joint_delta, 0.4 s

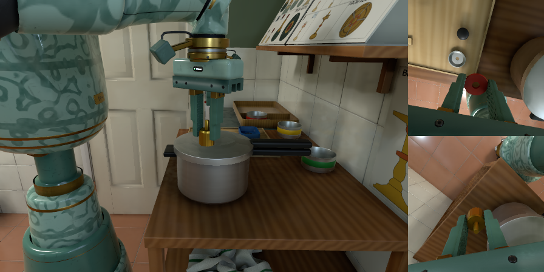R joints 65 47 -69 110 113 -119 -135, 420 -224 1067, 1 -1 -100, -81 58 -1, 26. L joints 97 38 -115 104 -115 80 -137, 433 183 1037, 0 1 -100, 0 -100 -1, 32. Torso joints 469. Base. Camera 415 -647 1207, 0 94 -33, 100 0 1

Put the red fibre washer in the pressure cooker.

R500500500500500500500474 L471343535420509515573495 B500500500
